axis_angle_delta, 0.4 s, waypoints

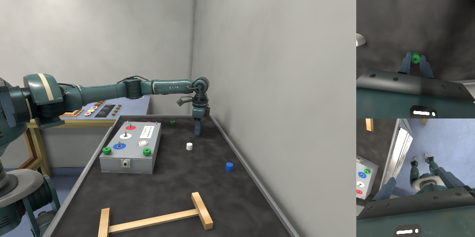R 284 52 1300, 0 0 -100, 0 -100 0, 110. L 315 705 1102, -1 1 -100, -53 85 2, 23. Base. Camera 778 105 1457, -65 66 -37, 70 71 3

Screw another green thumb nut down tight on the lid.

left position: -0.5 -0.7 7.4; rotation: 0.19 -0.46 0.86 7.5; gripper: 1.2
base: 0.0 0.0 0.0
